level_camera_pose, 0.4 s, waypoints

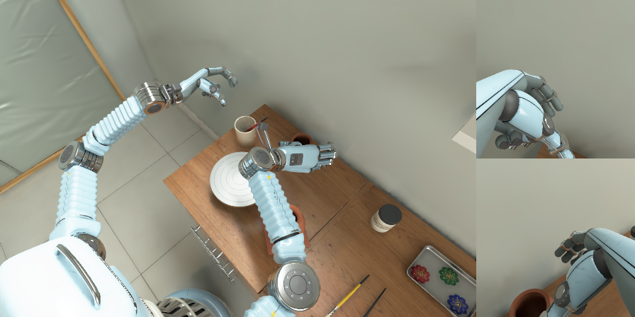R 153 739 488, -2 68 73, 99 9 -6, 108, tips 16 14 121, 25 165 122, 7 164 122, -12 165 117, -28 163 96. L -86 642 640, 77 58 -26, -32 0 -95, 70, tips 16 -45 128, 26 -132 128, 7 -132 127, -9 -63 71, -21 -60 63. Camera 1720, -7 85 52, 100 8 0
R538685372498568573599509494108t500500500i500500500m500500500r500500500l500500500 L478661410577558474468500405070t500500500i500500500m500500500r500500500l500500500

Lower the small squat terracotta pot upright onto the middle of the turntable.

R538689374498568573599509494107t500502502i500496503m500496502r500496503l500496504 L479661410578557474468500405071t500499500l501500499
